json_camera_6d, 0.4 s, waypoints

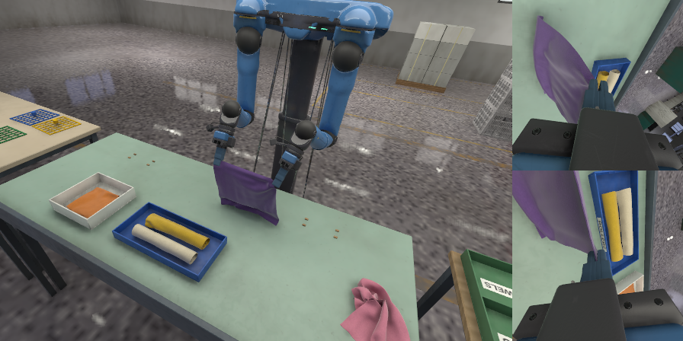R -157 -32 1016, -26 96 6, -32 -3 -95, 2. L 78 49 938, -46 88 13, -26 0 -96, 3. Base. Camera 824, 8 -81 -58
{"right": {"position": [-0.157, -0.032, 1.016], "rotation": [0.910, 0.267, -0.318, -0.322, -0.031, -0.946], "gripper": 0.002}, "left": {"position": [0.078, 0.049, 0.938], "rotation": [0.845, 0.482, -0.230, -0.264, 0.001, -0.965], "gripper": 0.003}, "base": [0.000, 0.000, 0.000]}

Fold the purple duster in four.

{"right": {"position": [-0.171, -0.002, 1.005], "rotation": [0.909, 0.269, -0.318, -0.326, -0.015, -0.945], "gripper": 0.000}, "left": {"position": [0.064, 0.079, 0.926], "rotation": [0.846, 0.483, -0.227, -0.268, 0.016, -0.963], "gripper": 0.003}, "base": [0.000, 0.000, 0.000]}
